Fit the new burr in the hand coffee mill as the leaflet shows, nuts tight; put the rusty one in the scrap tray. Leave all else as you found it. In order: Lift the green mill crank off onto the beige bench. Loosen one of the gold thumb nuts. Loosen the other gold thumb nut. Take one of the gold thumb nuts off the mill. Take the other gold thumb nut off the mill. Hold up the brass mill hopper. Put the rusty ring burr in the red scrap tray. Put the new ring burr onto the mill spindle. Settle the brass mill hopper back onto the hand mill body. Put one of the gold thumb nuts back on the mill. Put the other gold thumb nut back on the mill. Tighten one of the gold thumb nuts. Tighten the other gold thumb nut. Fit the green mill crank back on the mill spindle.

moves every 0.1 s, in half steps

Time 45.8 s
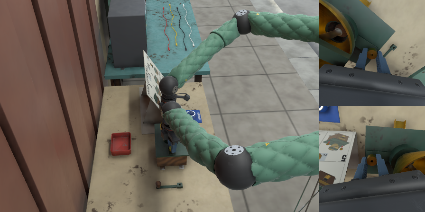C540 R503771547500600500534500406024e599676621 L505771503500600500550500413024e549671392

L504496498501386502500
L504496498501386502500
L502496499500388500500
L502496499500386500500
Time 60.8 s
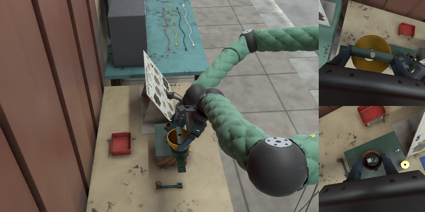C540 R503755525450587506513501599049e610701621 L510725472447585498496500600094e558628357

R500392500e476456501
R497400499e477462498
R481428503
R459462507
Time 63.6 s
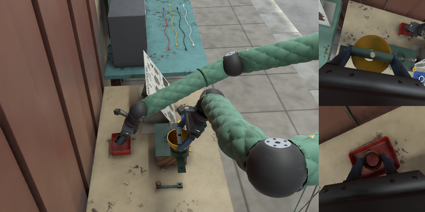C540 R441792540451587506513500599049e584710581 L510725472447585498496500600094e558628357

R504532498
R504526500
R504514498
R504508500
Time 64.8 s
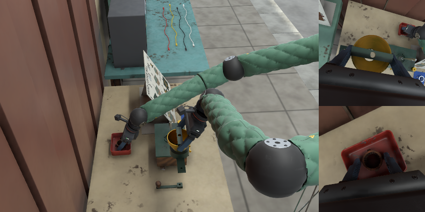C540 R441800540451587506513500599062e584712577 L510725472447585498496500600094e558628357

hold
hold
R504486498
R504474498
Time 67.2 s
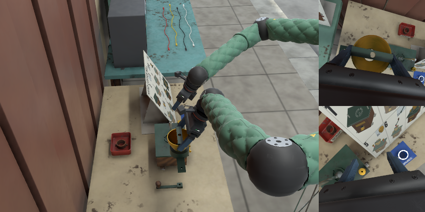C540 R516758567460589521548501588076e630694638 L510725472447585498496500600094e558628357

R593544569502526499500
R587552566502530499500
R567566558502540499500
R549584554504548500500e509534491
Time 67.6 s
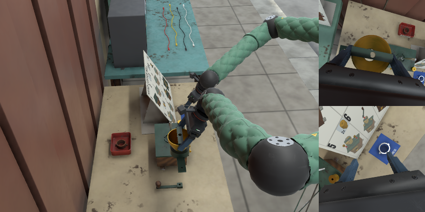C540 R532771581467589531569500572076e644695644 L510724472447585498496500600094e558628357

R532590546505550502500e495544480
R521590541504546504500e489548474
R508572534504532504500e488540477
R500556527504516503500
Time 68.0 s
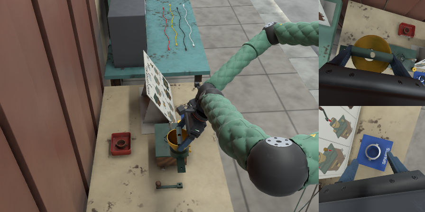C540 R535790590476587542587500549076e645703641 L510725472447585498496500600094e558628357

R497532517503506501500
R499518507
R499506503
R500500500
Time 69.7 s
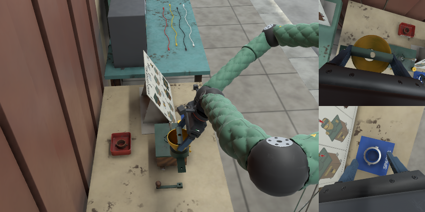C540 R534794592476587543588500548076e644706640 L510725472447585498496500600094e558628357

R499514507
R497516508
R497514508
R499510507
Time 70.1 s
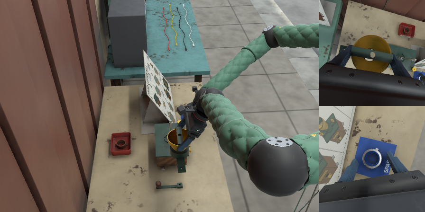C540 R533799594476587543588500548076e644707639 L510725472447585498496500600094e558628357

R500504504
hold
R502498499499500503466
hold
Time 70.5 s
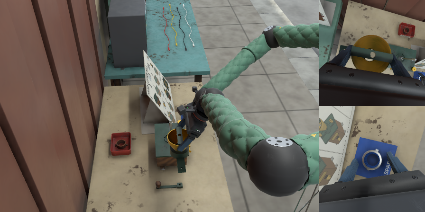C540 R533799595475587543588501548075e644707639 L510725472447585498496500600094e558628357

R504496498500500500500
R503496496
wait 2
R501496497500500500492
R501488497
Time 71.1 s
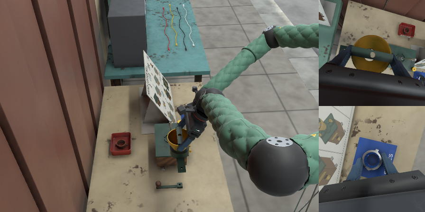C540 R533799594476587543588500548049e644707639 L510725472447585498496500600094e558628357

R501476497500498500500
R498456492499492498500
R494436479497484495500
R486420458495468489500e475470504
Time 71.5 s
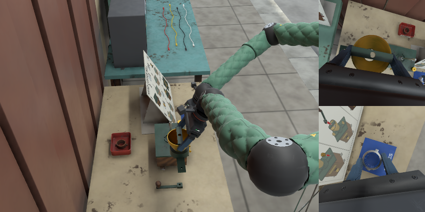C540 R532790591475588539583499556049e645704641 L510725472447585498496500600094e558628357

R478412439491454487500e470466502
R470406428491442487500e466466499
R467402421489434488500
R468404420491434491500
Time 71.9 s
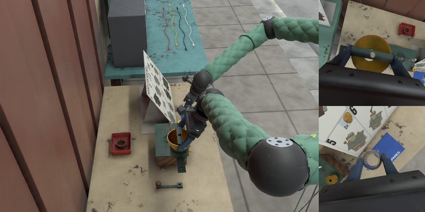C540 R526771576470593521551497586049e640695643 L510725472447585498496500600094e558628357

R468400420490432494500
R468402420492432497500
R468402420492432502500
R469400417494432505500e457474486
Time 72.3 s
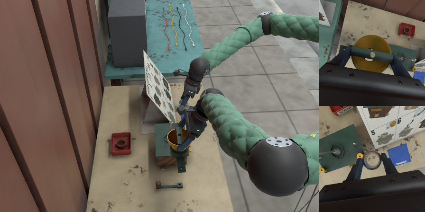C540 R519750559466594499503502600049e634689642 L510725472447585498496500600094e558628357

R470404419495434507500e453476481
R466418414495438512500e450486476
R463434409496444513500
R461454405496450513500
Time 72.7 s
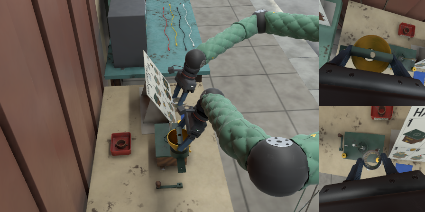C540 R511735541463591481460503592049e625685639 L510725472447585498496500600094e558628357

R463474404496456513500
R468496415496464515500
R477518436499474512500
R487548462499484507500
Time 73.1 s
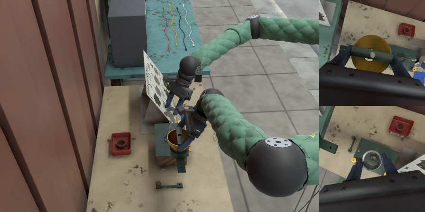C540 R504737525462587470439500579049e616688631 L510725472447585498496500600094e558628357

R495570482e486534476
R501584497499498503500e495536482
R504584498
R504580498
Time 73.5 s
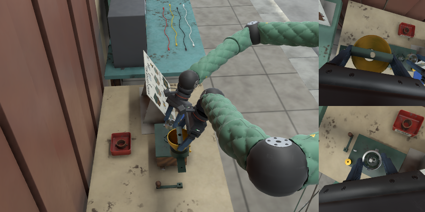C540 R503755525461587469437500578049e617695629 L510724472447585498496500600094e558628357

R503572496
R501558497
R502540499
R504524500
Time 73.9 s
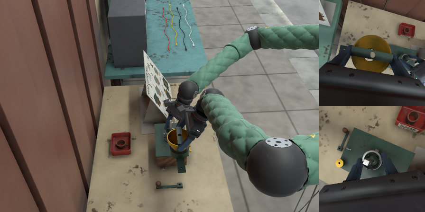C540 R503767524461587469437500578049e617701627 L510725472447585498496500600094e558628357

R504514500
R502502499
hold
hold
R503496496
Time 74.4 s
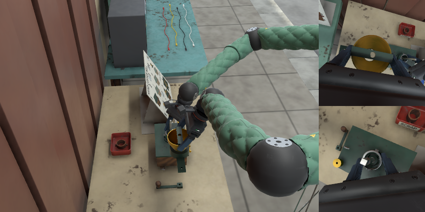C540 R503768525461587469437500578049e618702626 L510725472447585498496500600094e558628357

R503498496501500497500
R503502496
R503504496
R503508496
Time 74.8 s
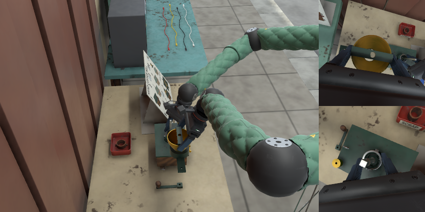C540 R503770524462587469437500578049e617703626 L510725472447585498496500600094e558628357

R504508498
R504508498
R502506499
R501504497
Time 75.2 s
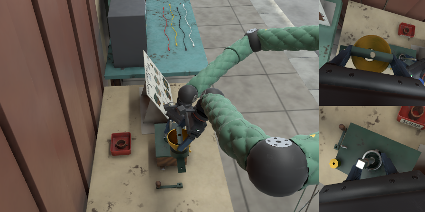C540 R503772524462587469437500578049e617704625 L510725472447585498496500600094e558628357

hold
R504498498
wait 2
R504498498500500500523
hold
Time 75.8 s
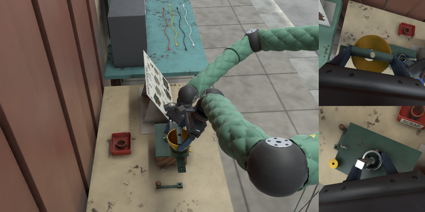C540 R503773524462587469437500578049e618704625 L510725472447585498496500600094e558628357

hold
hold
R501496497
hold
R504490500 L502494504
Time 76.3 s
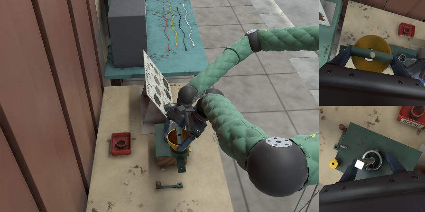C540 R503773524462587469437501578072e617704625 L510725472447585498496500600094e558628357

R509480504 L501492515
R517462512e500482509 L499490538
R527442518e507472519 L494488564
R531430531503496501500e514464527 L492486582
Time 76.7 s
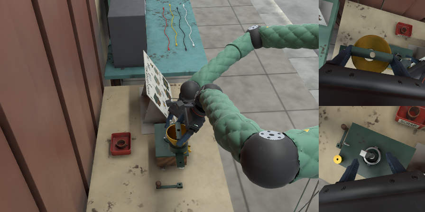C540 R506766527462587469437500578072e620700629 L509724480447585498496500600094e555628365

R535430543508484503500 L491484592
R532440564519466506500 L490484595e475514598
R528454587531444509500 L490486592e479512600
R524468602538426510500 L491486589e483512596
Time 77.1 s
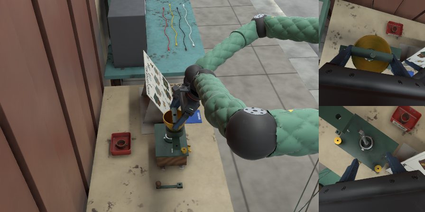C540 R513754541465589472421488560072e627688638 L506722500447585498496500600094e550629384

R523472607538416510500 L490484590500500500500e486516597
R520480593538414510466 L490486583e490518590
R515486569538412508500 L491494576e492522587
R514494549537408506500 L495510561501500502500e494530577
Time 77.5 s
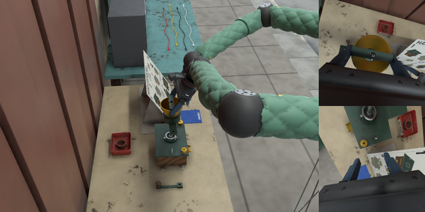C540 R517750561474594479404473496051e633678645 L503721519447585497496500600094e548631401

R507496537536402504500 L497534539e494544559
R507502528534400501500 L500556518e495550543
R505502524531398500500 L501572502e495558534
R508502525528396497500 L504576498e496562531
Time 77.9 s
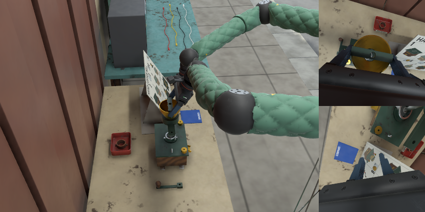C540 R518751568485598487434480428038e631674644 L502733526447585498496500600094e547638409

R509500527525396496500 L504570496e497556526
R509500527521396494500 L505560497
R508500525518402491500 L504544498
R506500521516412492500 L504530498
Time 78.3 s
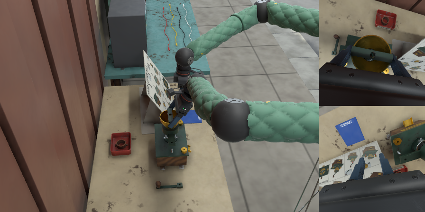C540 R519752574496600496502496400038e628672643 L503747526447585498496500600094e547647412

R505500513510438493500 L503516496
R504498507506462495500 L504506496
hold
R502496499502496499500
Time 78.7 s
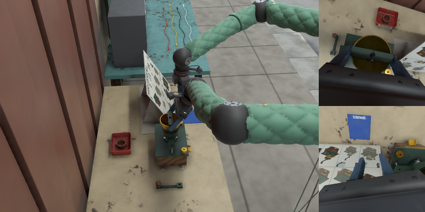C540 R520753577500600500533500406038e626671642 L503750525447585498496500600094e547649412

hold
hold
L502496499
L504498498
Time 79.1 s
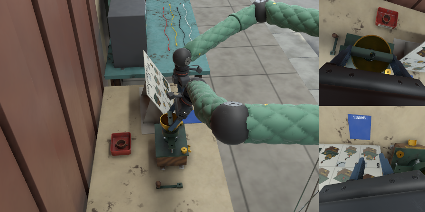C540 R519753577501600500533500406038e625671642 L503750526447585498496500600094e547649412

L504500498
L503502496
L503502496
L504504498
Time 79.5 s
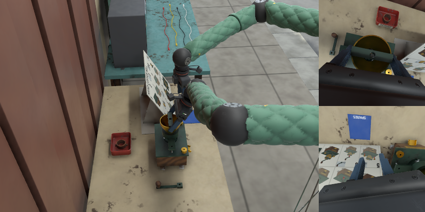C540 R519753577501600500533500406038e625671642 L503752525447585498496500600094e547650412

L504504498
L504504498
L503502496
L504504498
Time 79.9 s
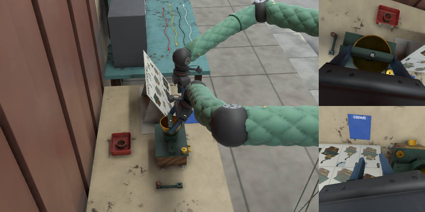C540 R519753577501600500533500406038e625671642 L503754525447585498496500600094e547652412

L504504498
L504504498
L501502497
L503504496
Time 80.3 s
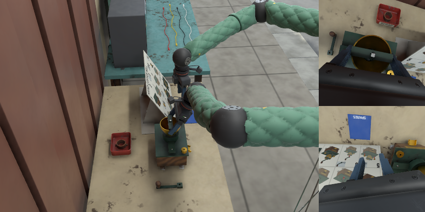C540 R519753577501600500533500406038e625671642 L503756525447585498496500600094e547653413

L504504498e502514517
L504504498e502512517
L504502498
L504506498
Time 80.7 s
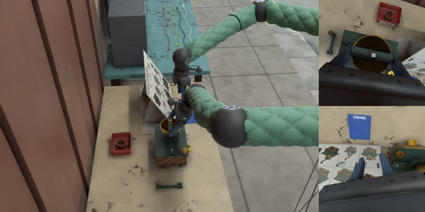C540 R519753577501600500533500406038e625671642 L503759525447585498496500600094e547654414

L503502496
L503498496
L502494499
L502492499
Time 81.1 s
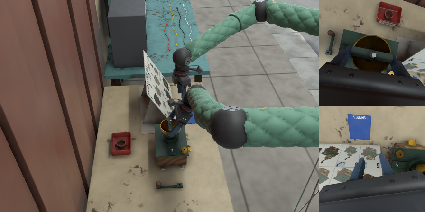C540 R519753577501600500533500406038e625671642 L503759526447585498496500600094e547655414

hold
hold
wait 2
L503496496501500502516
hold
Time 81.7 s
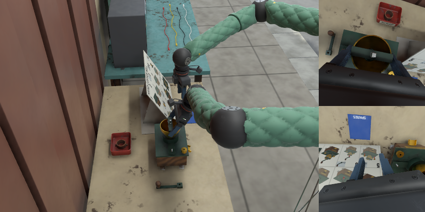C540 R519753577501600500533500406038e625671642 L503759525446584498496500600102e547655414

hold
hold
L504496498
L509488500
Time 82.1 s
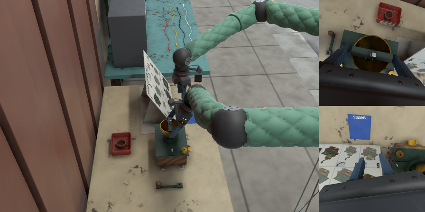C540 R519753577501600500533500406038e625671642 L503759525446584498496500600110e547655414

L518472500
L530454498
R504496494 L537446493503496496500
R502500481 L541450484508488489500
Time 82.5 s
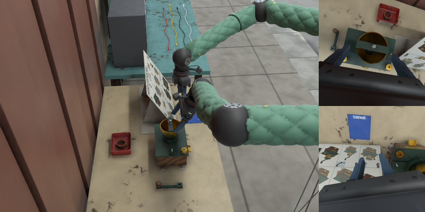C540 R520753576501600500533500406038e625671642 L509750525448585498494498600110e547650411

R500506464 L537468470515474481460e499504467
R494514440 L532490453521458471460
R493520423 L530506440525444465460
R492522412 L531516433526434458460
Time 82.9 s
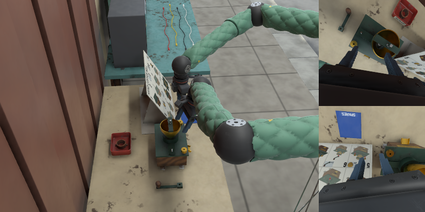C540 R518757563501600500533500406038e619674637 L516748515468595498460488591070e547653398

R494524416 L528524436522430460468
R494528427 L519534445518424464500e511566454
R498530447 L513544460513422469500e510562475
R501536470 L506556472508424476500e510566493
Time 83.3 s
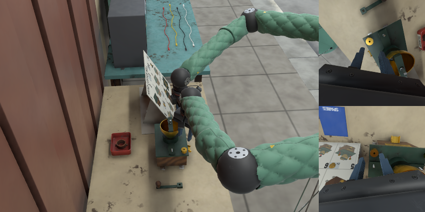C540 R517763550501600500533500406038e611679630 L519757505494600500416494553038e549665386

R503536487 L502560481504434485500
R503526496 L499552489503452492500
R501514497 L501540493503470496500
R503502496501500502500 L502524495500484500500
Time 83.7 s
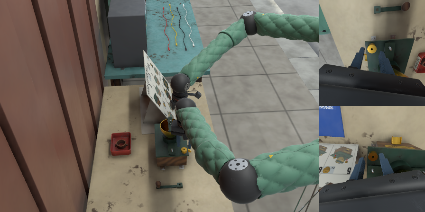C540 R516769549501600500533500406038e610681629 L519768503500600501403499524038e551675384

L503512496500494500500
L502502499500498500500
L501498497
hold
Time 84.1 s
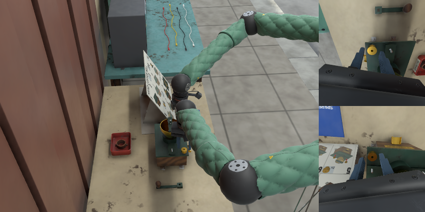C540 R517769549500600500533500406038e610681629 L519769503500600501402499522038e551676385

hold
R501502497 L501502497
R501508497 L501508497
R501516497 L504516498
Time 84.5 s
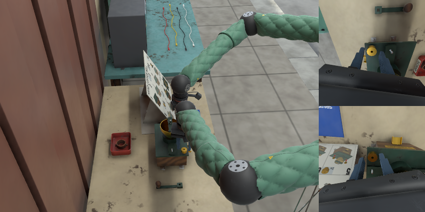C540 R516771549500600500533500406038e610682628 L518770503500600501403499522038e551677385

R501520497 L502520499
R503518496 L501518497
R501510497 L501512497
R501502497
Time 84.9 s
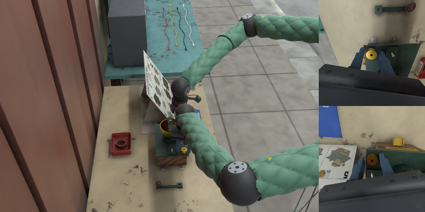C540 R516774549500600500533500406038e609684627 L518774503500600501402499522038e552679386

hold
R503496496498500501479 L504496498500500500479
hold
hold
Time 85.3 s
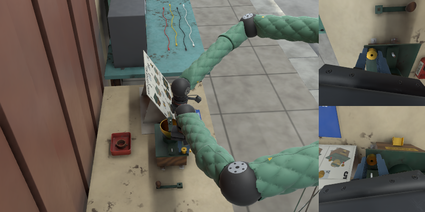C540 R516774548500600500533500406024e610684628 L518774503500600500402500522024e552680386

hold
R502496499 L502496499
R502490499502500499492 L502490499500500500492
R502482499 L502482499
R501468497 L501468497
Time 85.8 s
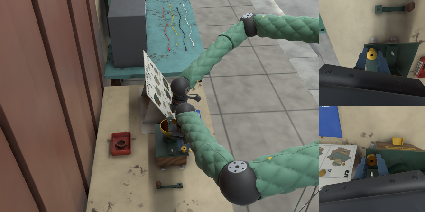C540 R516773548500600500533500406024e609683628 L518772503500600500403500522024e551679386

R498458496 L498458496
R487458496 L486458498
R473466496 L470466499
R456478493 L454478498
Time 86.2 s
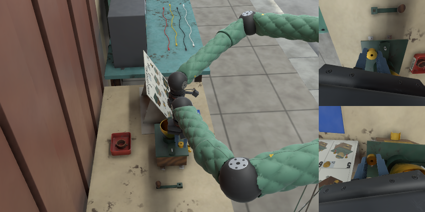C540 R512765548500600500533500406024e608681627 L514765503500600500403500522024e551675386

R446488491 L447490497e496500531
R455500491 L454500498
R471506497 L470506499
R489508496 L490508498
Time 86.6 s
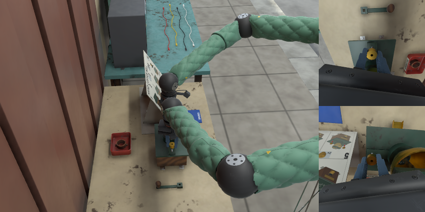C540 R503766547501600500533500406024e602681622 L505766503500600500402500522024e550675389

R499504498 L502504499
L504500498
R504498498
L501498497
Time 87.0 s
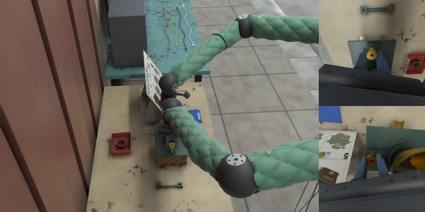C540 R503767547500600500533500406024e602682622 L505767503500600500403500522024e550675389

hold
hold
hold
hold
R503498496499500503500 L503498496
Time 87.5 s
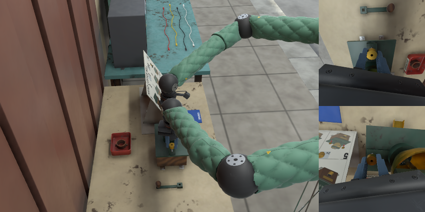C540 R503767547500600500533500406024e602682622 L505767503500600500402500522024e550675389

R503502496 L503502496
R504504498 L501506497
R502504499 L502506499
R501506497 L502506499
